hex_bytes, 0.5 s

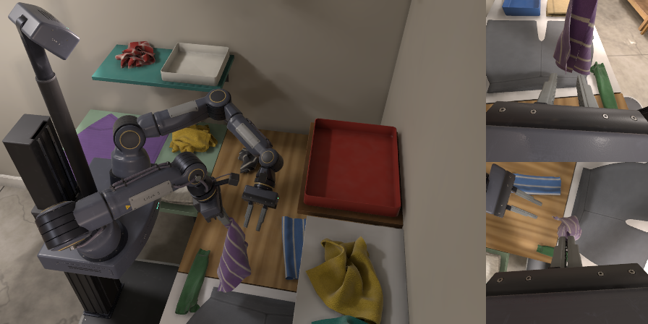R -71 990 787, 34 94 5, 13 0 -99, 2. L 6 1160 894, -30 52 -80, -94 1 35, 31. Base. Camera 2154, -1 70 72, 100 2 0

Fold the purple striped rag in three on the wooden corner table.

800800800800800800F6D7E880B96B9538BC73EBEC800800800
